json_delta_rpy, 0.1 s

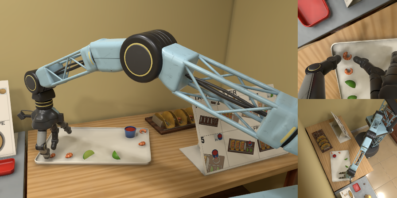R 726 623 900, 0 -1 -100, 94 -35 0, 35, tips 0 -30 176, 30 125 157, 0 28 178, -30 124 157. Camera -207 509 1461, 89 -26 -37, -27 -96 4

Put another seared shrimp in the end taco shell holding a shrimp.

{"arm": {"position": {"x": 0.1, "y": 0.3, "z": -3.8}}}
